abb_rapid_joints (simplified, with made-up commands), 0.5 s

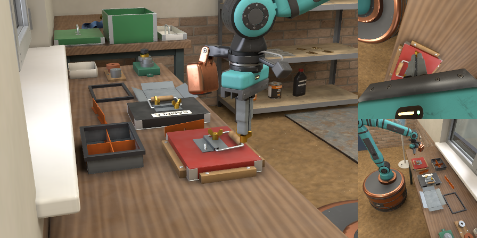R joints 26 -16 129 1 67 45, 423 -170 108, 0 1 -100, 94 33 1, 3. Camera 990 430 421, -53 -78 -34, -82 57 -1
MoveAbsJ [25.5,-16.4,129.2,0.6,67.2,44.8], v10, fine, tool0;
g_MoveTo 3.1;

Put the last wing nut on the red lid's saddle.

MoveAbsJ [34.7,-9.0,125.0,-0.1,63.7,47.9], v200, fine, tool0;
g_MoveTo 0.0;
